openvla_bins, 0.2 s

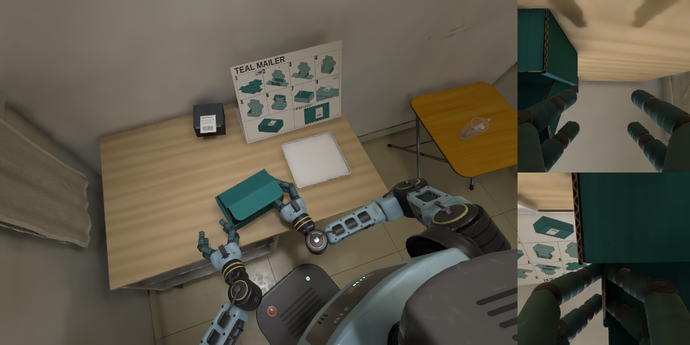R 57 45 860, -51 -73 45, -86 46 -23, 0, tips 18 -6 130, 19 6 130, -19 6 130, -19 -6 130. L -135 184 789, -47 -51 72, -86 46 -23, 52, tips 19 34 131, 19 -34 131, -19 -34 131, -19 33 131. Base. Camera 1701, -1 -43 -90

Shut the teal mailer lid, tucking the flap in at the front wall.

128 128 128 128 128 128 0 128 128 128 128 128 128 128 128 128 128 128 128 125 119 115 87 150 142 119 128 128 128 128 128 128 128 128 128 128 128 128 128 128 128
